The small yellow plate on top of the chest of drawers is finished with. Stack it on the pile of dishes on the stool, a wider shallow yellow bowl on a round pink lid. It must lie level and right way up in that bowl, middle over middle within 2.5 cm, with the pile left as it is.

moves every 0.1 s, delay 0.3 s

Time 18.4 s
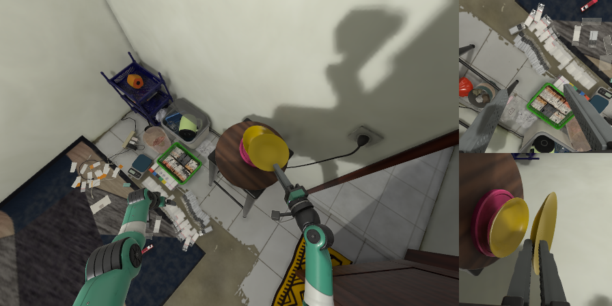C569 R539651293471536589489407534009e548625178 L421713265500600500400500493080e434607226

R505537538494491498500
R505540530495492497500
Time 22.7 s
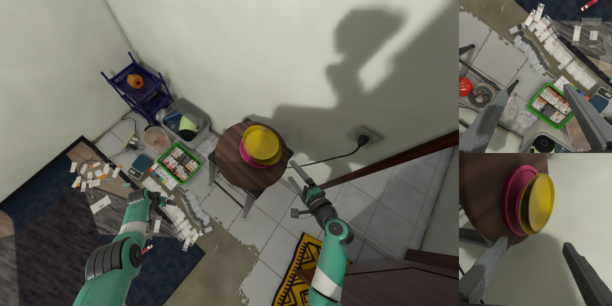C569 R556660292474548584486412546080e549626184 L421713265500600500400500493080e434607226

hold
hold
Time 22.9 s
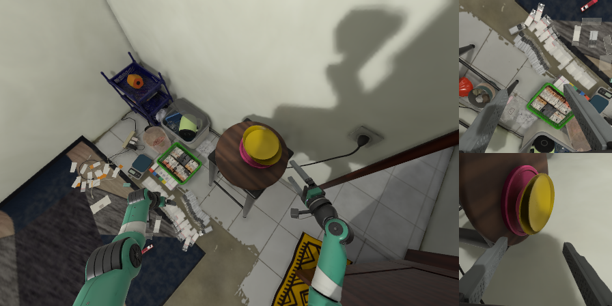C569 R556660292474548584486412546080e549626184 L421713265500600500400500493080e434607226

done
